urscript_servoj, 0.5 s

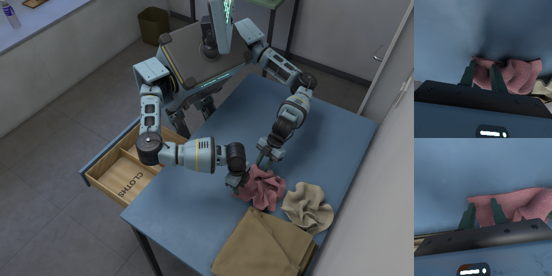R joints 124 36 -92 93 -94 82 -145, 586 -176 824, 12 4 -99, -37 93 0, 34. L joints 109 19 -76 88 84 -69 -16, 559 -40 824, 8 -50 -86, 99 14 1, 32. Torso joints 307. Base. Camera 1080 -635 1962, -53 34 -77, 56 83 -3
servoj([2.1620, 0.6334, -1.6121, 1.6214, -1.6471, 1.4287, -2.5232]) # right
rq_move(177) # right
servoj([1.9048, 0.3304, -1.3318, 1.5416, 1.4620, -1.2055, -0.2825]) # left
rq_move(182) # left
set_torso([0.307])
set_base([0.000, 0.000, 0.0000])

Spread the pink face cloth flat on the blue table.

servoj([2.1546, 0.6262, -1.6149, 1.6132, -1.6532, 1.4221, -2.5232]) # right
rq_move(184) # right
servoj([1.9004, 0.3199, -1.3344, 1.5281, 1.4559, -1.2000, -0.2860]) # left
set_base([0.000, 0.000, 0.0002])
